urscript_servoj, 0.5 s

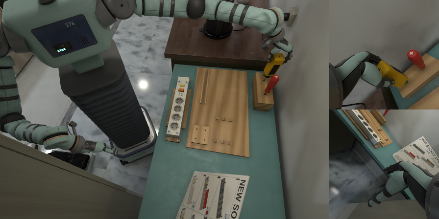R joints 34 29 -38 101 75 -82 12, 439 -49 109, 0 0 -100, 47 88 0, 81, tips 13 -10 103, 18 89 104, 3 90 105. L joints 22 75 -4 47 73 -70 45, 399 783 209, -1 0 -100, -56 -83 0, 37, tips 13 -15 105, 18 -65 105, 3 -63 105. Torso joints 370. Base. Camera 769 163 819, -50 12 -86, 38 92 -9
servoj([0.5965, 0.4997, -0.6634, 1.7689, 1.3042, -1.4304, 0.2147]) # right
rq_move(0) # right
set_thumb([0.013, -0.010, 0.103]) # right
set_index([0.018, 0.089, 0.104]) # right
set_middle([0.003, 0.090, 0.105]) # right
servoj([0.3866, 1.3154, -0.0647, 0.8191, 1.2779, -1.2131, 0.7832]) # left
rq_move(138) # left
set_thumb([0.013, -0.015, 0.105]) # left
set_index([0.018, -0.065, 0.105]) # left
set_middle([0.003, -0.063, 0.105]) # left
set_torso([0.370])
set_base([0.000, 0.000, 0.0000])

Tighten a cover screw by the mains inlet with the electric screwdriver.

servoj([0.4407, 1.3944, -0.0350, 0.8513, 1.3471, -1.3631, 0.8129]) # left
rq_move(186) # left
set_thumb([0.015, -0.037, 0.099]) # left
set_index([0.017, -0.048, 0.102]) # left
set_middle([0.003, -0.057, 0.104]) # left
set_base([0.000, 0.000, 0.0003])
